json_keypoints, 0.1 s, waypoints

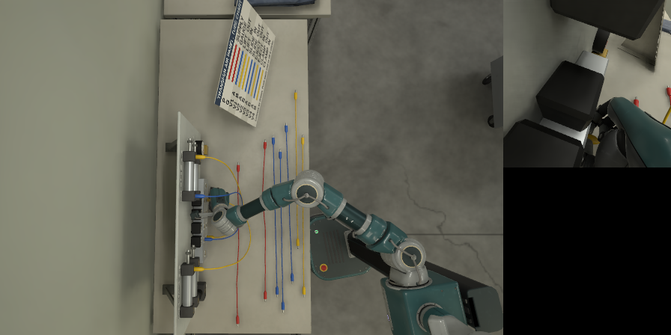R 646 -427 49, 37 11 -92, -23 -95 -21, 0, tips 15 36 106, 19 57 109, 7 45 63, -10 41 57, -20 38 54. Camera 467 -436 1320, -1 -7 -100, -98 18 0
{"arm": {"points": [601.3, -440.3, 159.5, 648.4, -417.4, 51.1, 643.9, -436.4, 46.9], "thumb": [15.5, 36.4, 105.7], "index": [18.6, 57.4, 108.7], "middle": [6.5, 44.7, 62.8], "ring": [-10.2, 41.4, 56.7], "little": [-20.4, 38.0, 53.7]}}

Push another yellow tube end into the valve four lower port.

{"arm": {"points": [598.2, -437.3, 159.2, 645.8, -413.5, 51.2, 641.3, -433.2, 46.9], "thumb": [20.6, 57.7, 92.0], "index": [22.9, 35.6, 92.8], "middle": [6.5, 44.8, 62.2], "ring": [-10.5, 41.6, 56.0], "little": [-19.5, 37.8, 53.9]}}
